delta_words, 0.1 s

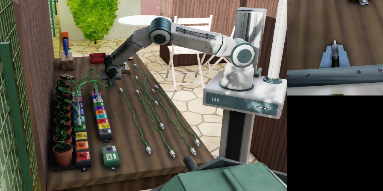R -190 681 1792, -10 71 70, 99 1 14, 13. Base. Camera 699, 0 39 92, 100 0 0

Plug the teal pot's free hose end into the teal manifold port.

R down 2 away 1 tipaway 0 close 13 B500500500
